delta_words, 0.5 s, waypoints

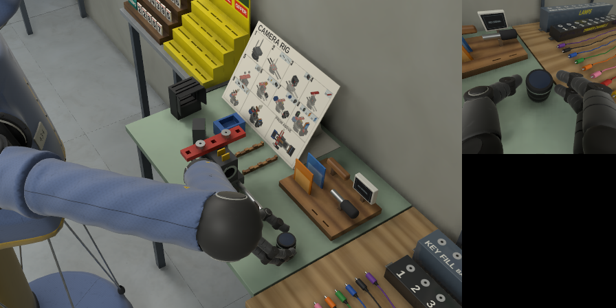R 129 1279 975, 85 52 3, 3 0 -100, 64, tips 0 -44 177, 15 42 178, -15 43 178. Base. Camera 1342, -1 70 71, 100 1 0

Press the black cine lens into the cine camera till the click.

R left 1 down 12 tipaway 0 open 1t500500500i500500500m500500500 B500500500
